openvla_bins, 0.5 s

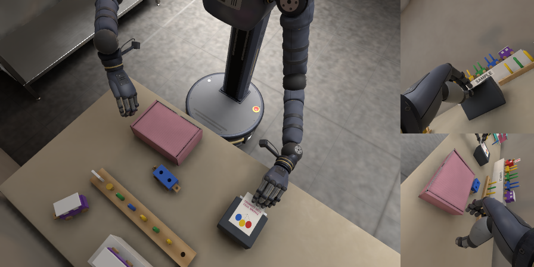R -272 -109 909, -31 54 78, 66 71 -23, 70, tips 15 4 124, 21 89 126, 4 89 125, -12 90 122, -27 91 108. L 183 215 814, -54 84 7, 27 9 96, 2, tips 15 -38 125, 21 -56 125, 4 -55 126, -12 -53 123, -27 -53 109. Base. Camera 898, 1 -46 -89

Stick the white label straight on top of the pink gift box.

128 128 128 128 128 128 185 128 128 128 128 128 128 128 128 128 128 128 128 128 128 128 128 128 128 128 128 128 0 129 122 125 128 132 126 128 131 127 128 129 127 128 129 128 128 128 128
